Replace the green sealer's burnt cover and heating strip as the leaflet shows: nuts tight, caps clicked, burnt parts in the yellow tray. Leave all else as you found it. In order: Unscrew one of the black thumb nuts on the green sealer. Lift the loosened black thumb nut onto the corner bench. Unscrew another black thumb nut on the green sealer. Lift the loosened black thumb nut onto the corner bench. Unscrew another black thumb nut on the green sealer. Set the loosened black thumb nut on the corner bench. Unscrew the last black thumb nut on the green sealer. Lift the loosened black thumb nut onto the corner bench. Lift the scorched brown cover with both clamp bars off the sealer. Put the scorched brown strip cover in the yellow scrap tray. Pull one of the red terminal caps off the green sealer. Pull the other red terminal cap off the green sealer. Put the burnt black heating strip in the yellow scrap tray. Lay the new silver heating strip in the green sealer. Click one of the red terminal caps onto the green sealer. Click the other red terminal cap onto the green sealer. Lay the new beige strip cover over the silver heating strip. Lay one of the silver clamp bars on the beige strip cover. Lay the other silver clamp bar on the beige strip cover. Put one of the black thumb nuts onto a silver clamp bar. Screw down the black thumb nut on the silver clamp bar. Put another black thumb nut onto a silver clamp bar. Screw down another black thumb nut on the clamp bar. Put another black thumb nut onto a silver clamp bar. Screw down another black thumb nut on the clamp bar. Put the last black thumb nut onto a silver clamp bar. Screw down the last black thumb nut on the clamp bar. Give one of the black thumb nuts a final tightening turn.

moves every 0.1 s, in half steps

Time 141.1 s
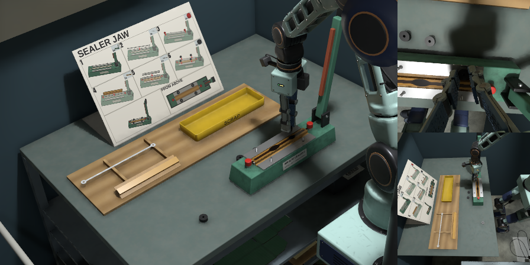C538 R543767593500600500542500591019e571639533

R503500499500384500500
R500500500500394500500
R500500500500434500500
R500500500500476500500
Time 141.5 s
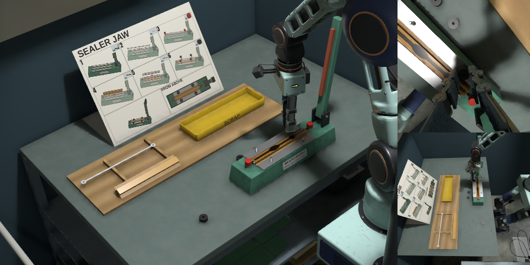C538 R543767593500600500481500598019e576639535

hold
hold
hold
R500496500
R500490500
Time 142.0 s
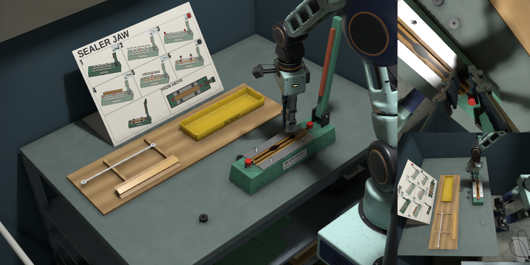C538 R543766593500600500481500598019e576639535

R500488500
R500488500
R500492500
hold
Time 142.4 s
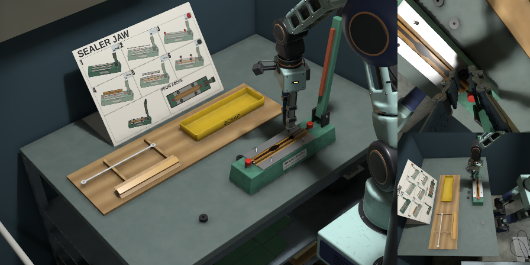C538 R543764593500600500481500598019e576638534

hold
R494488504500528500500
R485476511500558500500
R478476517500582500500
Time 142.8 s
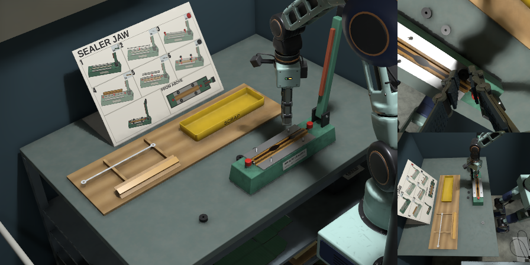C538 R541761595500600500510500599019e575638533

R473486519500600500500
R472502521500608500500
R472522521502608501500
R477560519502590501500
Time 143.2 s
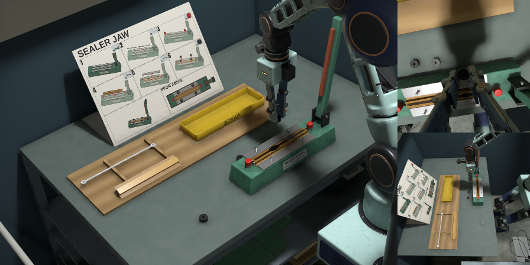C538 R535763599500600500578499563019e567641535

R482588512502564501500
R491588507501538503500
R497566503501514503500
R502540501
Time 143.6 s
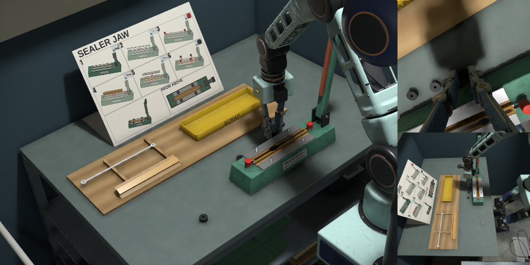C538 R534780601500600500591500543019e560649543

R501528498500500500500
R500514500
R500506500500500500517
R500500500
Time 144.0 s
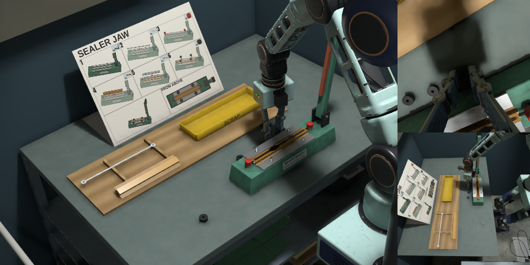C538 R534783601500600500591500542024e559650545

hold
hold
hold
hold
R500488500
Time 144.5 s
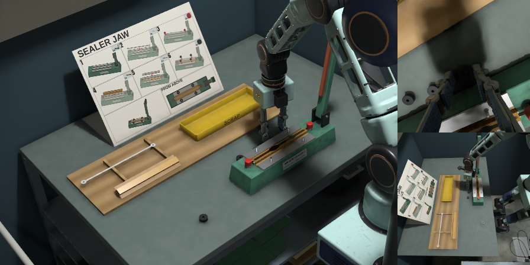C538 R534783601500600500591500542036e559650544

R500474500500500500487
R500450500
R501428498500502500500
R501406492500514500500
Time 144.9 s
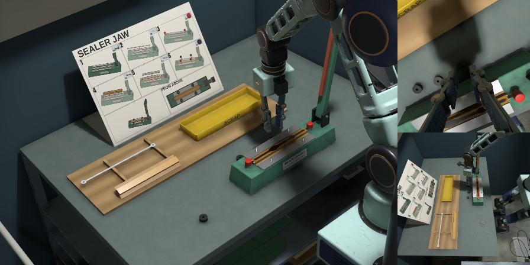C538 R534770600500600500591500541023e562646539

R502400484500530500500
R504432465500560500500
R505474446498588499500
R506498438498602499500
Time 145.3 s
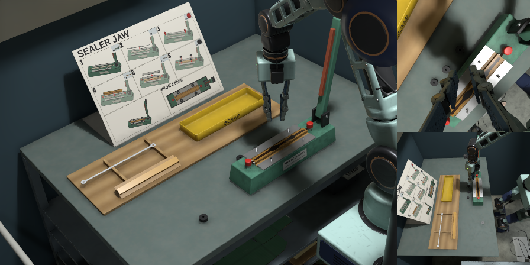C538 R535758592500600501600500491023e565638527

R507504440499604502500
R507506445499596502500
R506508453498584499500
R504516465498560499500
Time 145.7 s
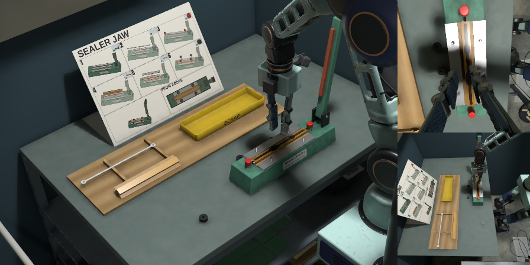C538 R536760580500600500572500431023e565635518

R502520479500538500500
R502514490500518500500
R502506496498506499500
hold
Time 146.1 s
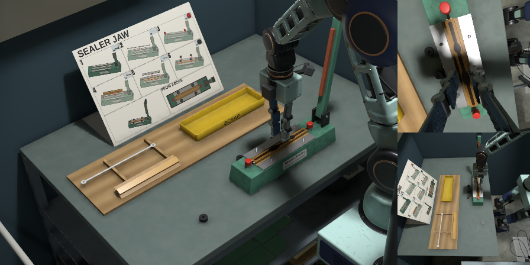C538 R536762578500600500563500422023e565635518

hold
R500520500
R500538500
R499540502
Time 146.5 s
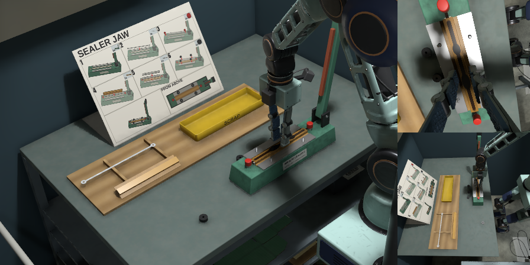C538 R536766578500600500563499422023e562636520

R501528503
R502516501
hold
hold
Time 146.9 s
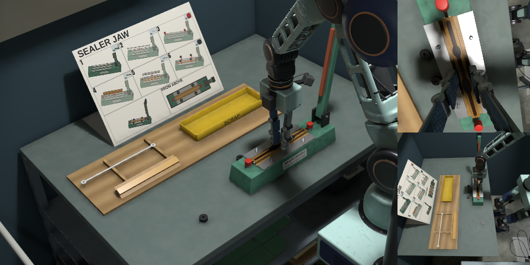C538 R536770578500600500563500422023e561637522

R498502499500500500485
hold
hold
hold
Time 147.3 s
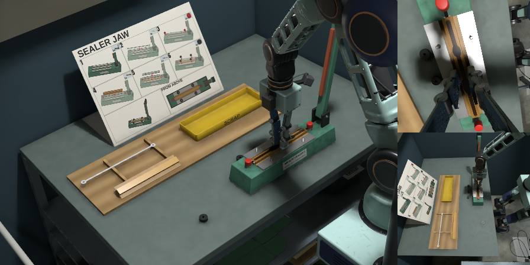C538 R536770578500600500563500422016e561638522

hold
hold
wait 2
R501498498
R501494498
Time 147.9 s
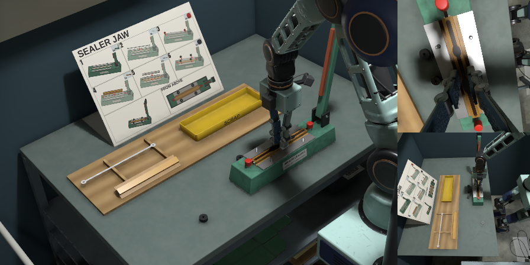C538 R536770578500600500563500422016e561637522

R500490500
R500488500
R500486500
R500486500
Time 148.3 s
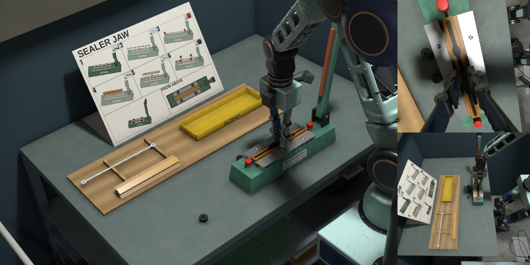C538 R536768578500600500563500422016e562637521

R500486500
R500488500
R500490500
hold
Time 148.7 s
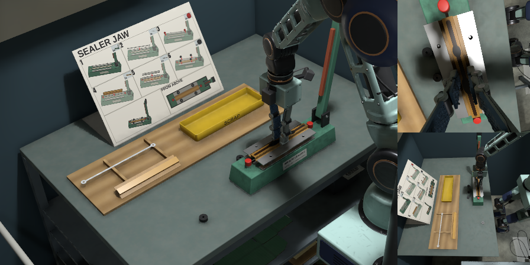C538 R536765578500600500563500422016e563636520

hold
hold
R487488495
R471478486
R451474476
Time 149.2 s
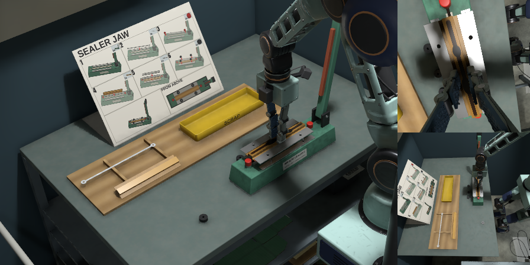C538 R534764578500600500563500422016e563635518

R439478469
R432480466
R430480465
R432482466
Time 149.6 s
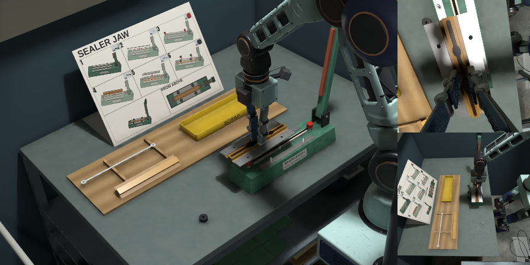C538 R519759570501600500563500422016e560635514

R431484468
R431484468
R432484466
R432484466
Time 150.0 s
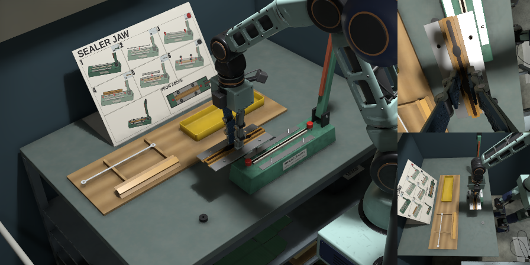C538 R504755563501600500563499422016e556636512

R431486468
R432488466
R432492466
R432502466
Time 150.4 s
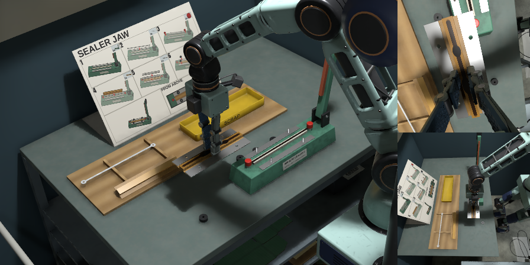C538 R489753555501600500563499422016e549639510

R435516469
R442536472
R451550476
R464564483
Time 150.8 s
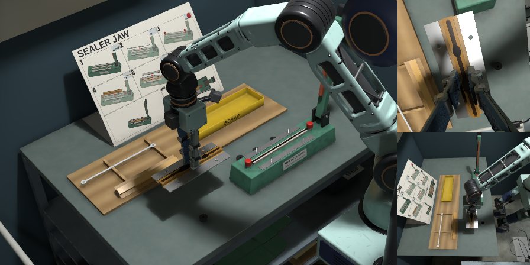C538 R477760549501600500563499422016e540645510

R479570489
R491570496
R496564498
R500554500
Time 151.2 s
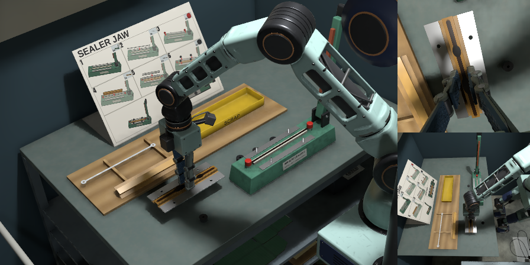C538 R473776548501600500563499422016e532651512

R500542500
R500524500
R502508501
R502500501
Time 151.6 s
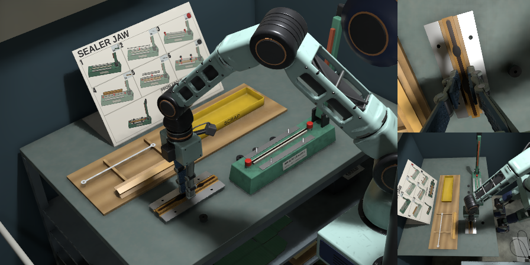C538 R473782548501600500563499422016e529654513

hold
hold
hold
R500502500
R500508500
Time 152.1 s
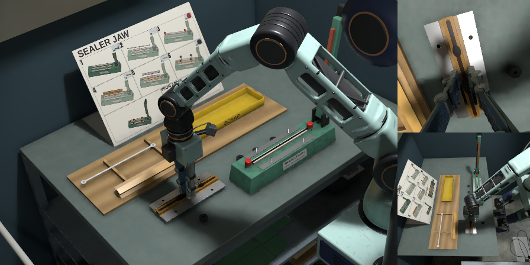C538 R474782548501600500563500422016e529654513

R500510500
R500510500
hold
R500498500
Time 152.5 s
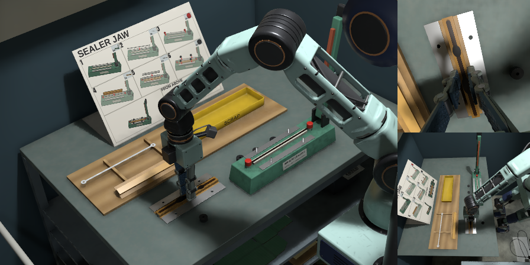C538 R474784548501600500563500422016e528655513

hold
hold
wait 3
R500500500
R500504500500500500527
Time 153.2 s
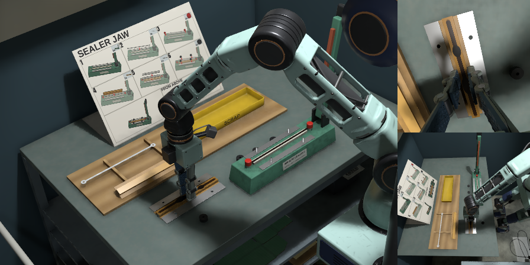C538 R474784548501600500563500422016e528655513

hold
hold
hold
hold
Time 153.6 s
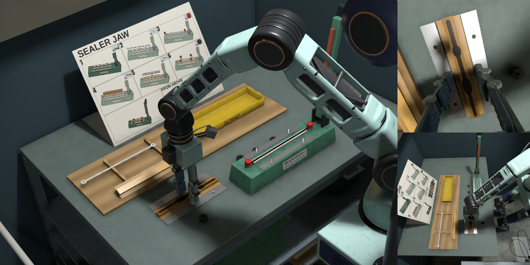C538 R473784548501600500563500422043e528655513

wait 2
R500498500
R500496500500500500469
R500496500
hold
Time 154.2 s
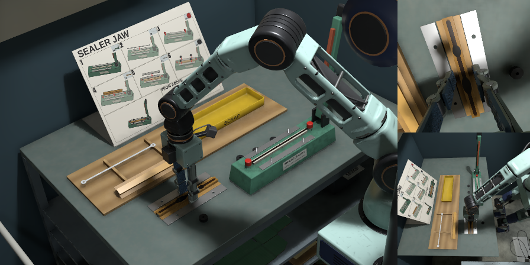C538 R474784548501600500563500422034e528655513

hold
hold
R500498500500500500493
hold
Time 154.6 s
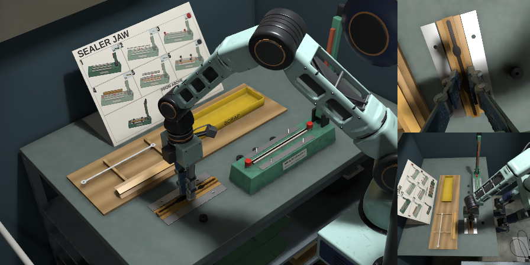C538 R474783548501600500563500422016e528655513

R500494500
R500490500500500500504
R500488500
R500488500
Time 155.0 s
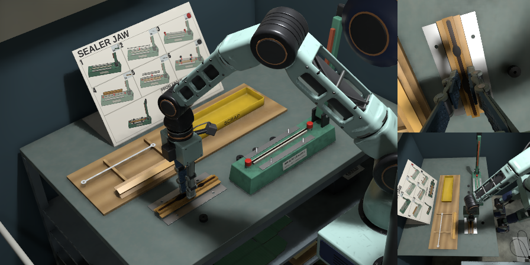C538 R474781548501600500563500422016e529654513

R500488500
R500486500
R505484504
R510482508
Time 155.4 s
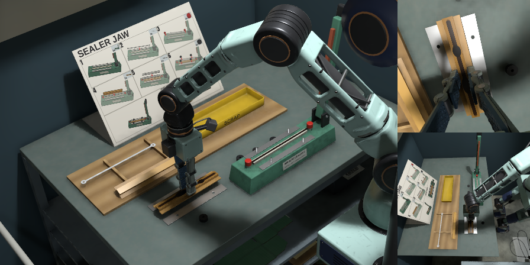C538 R474778549501600500563500422016e531652512

R514482512
R514484512
R510492508
R504498502
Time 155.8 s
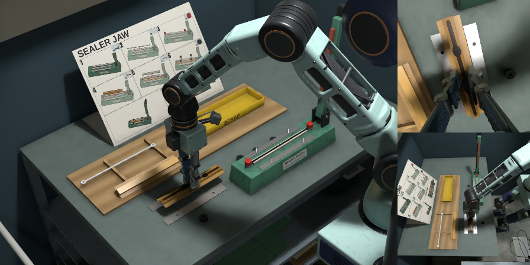C538 R477775551500600500563500422016e533650513

hold
hold
R500468500
R501432503
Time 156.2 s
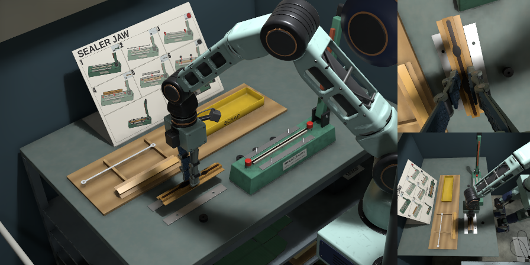C538 R477771551500600500563500422016e534649512

R504402512
R508392527
R518412561
R528442591500498500500
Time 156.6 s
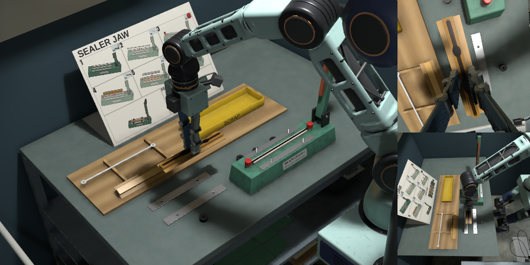C538 R479751560500600500563500423016e543643512

R533486611498496499500
R535516620
R534534618500498500500
R534538618502498501500
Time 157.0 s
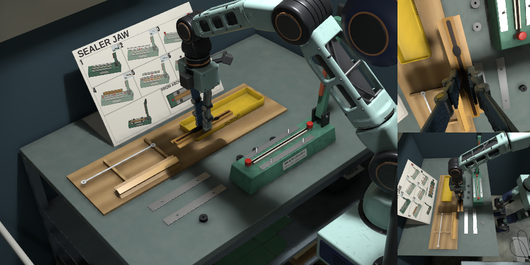C538 R487754585500600499565499424016e541648524

R535538616502496501500
R534538618
R535538616502498501500
R534538613
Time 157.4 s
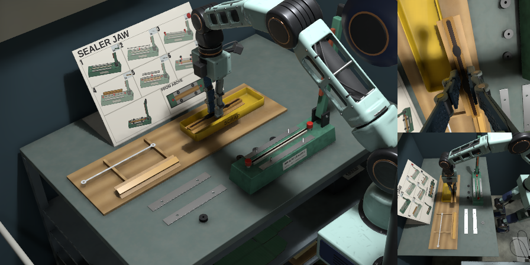C538 R494762610501600499566499425016e539660540

R534540609503498499500
R528540596502496501500
R520534568
R513528542
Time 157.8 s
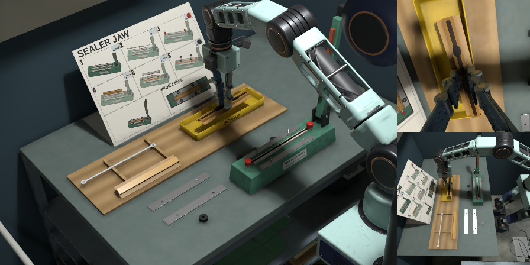C538 R500770628500600499568499426016e540674554

R504516517
R498504504
hold
hold
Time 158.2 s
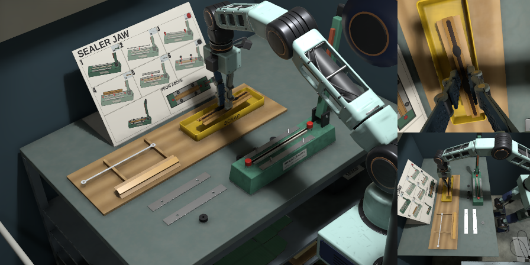C538 R500771629500600499568500426016e540676556

R493514501
R487526501
R489534500
R496532500502500501500
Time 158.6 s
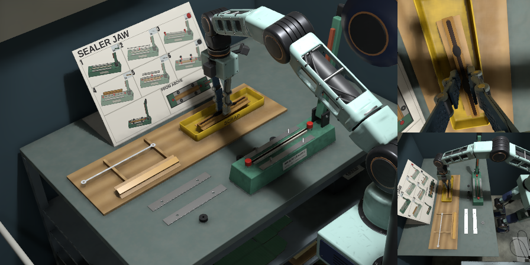C538 R499777630500600499568499426016e539679557

R500526500
R500518500
R500510500
R500506500500500500510
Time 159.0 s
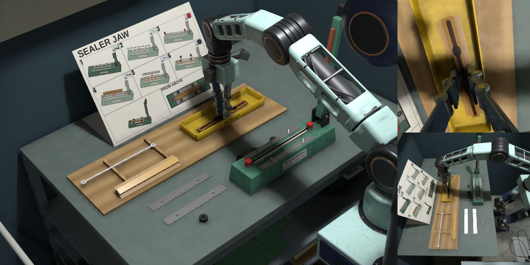C538 R499780630500600500568500426016e538680557

R500502500500500500506
hold
hold
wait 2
R500472500
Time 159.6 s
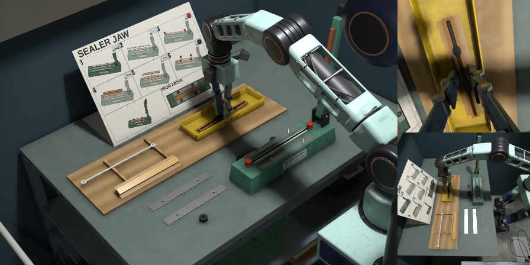C538 R499781630500600500568500426022e538681557

R503448497501500498510
R523444486503500497500
R549462470504502495500
R575468459505502493500
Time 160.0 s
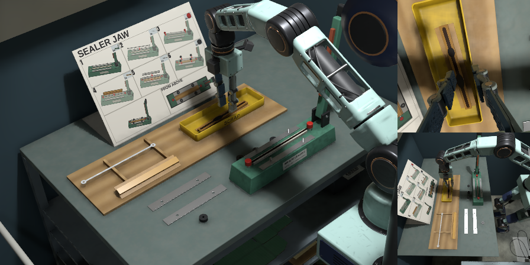C538 R504771626502600502567500426032e541670552

R589470452506502491500
R593474447508504490500
R595478446506504490500
R596478444506502490500
